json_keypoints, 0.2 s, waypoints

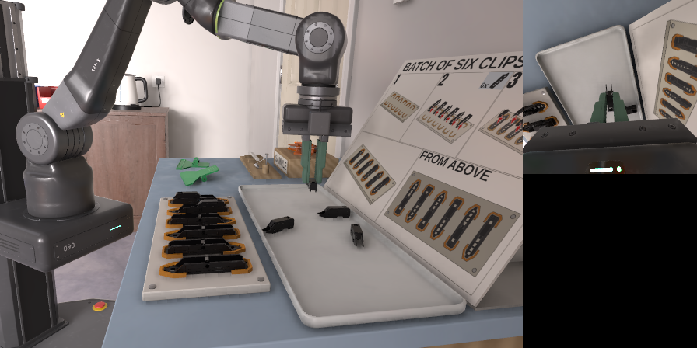R 675 42 58, 0 0 -100, 90 44 1, 11. Camera 867 -558 214, -42 87 -24, 89 44 4
{"arm": {"points": [674.3, 41.8, 177.6, 661.3, 35.3, 57.5, 688.6, 48.9, 57.7]}}

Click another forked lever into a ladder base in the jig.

{"arm": {"points": [651.0, 1.9, 187.9, 641.7, 0.3, 67.9, 661.4, 3.7, 67.9]}}
